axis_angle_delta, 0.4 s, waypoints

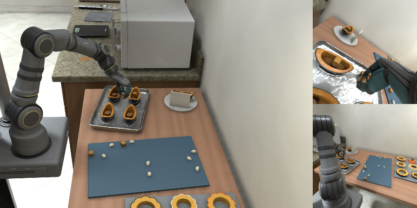R 418 230 941, 0 0 -100, 85 -53 0, 6, tips 13 26 104, 13 51 106, 6 37 58. Base. Camera 412 -975 1746, 10 81 -58, 99 -9 5

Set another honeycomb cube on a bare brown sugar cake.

position: -3.7 7.4 -0.9; rotation: 0.02 0.00 1.00 16.6; gripper: 0.0; thumb: 0.1 0.5 -0.1; index: 0.1 -0.5 -0.2; middle: 0.0 0.0 0.1
base: 0.0 0.0 0.0
